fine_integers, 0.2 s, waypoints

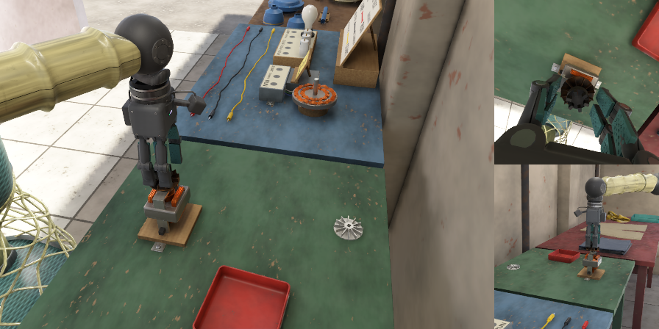R 684 47 932, -1 -1 -100, 22 -97 1, 58. Camera 1027 -427 1389, -27 73 -63, 94 35 0
68445,4687,93226,31153,3515,-105,5797

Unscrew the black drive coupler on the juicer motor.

68479,4677,93218,31081,-3575,-96,5797
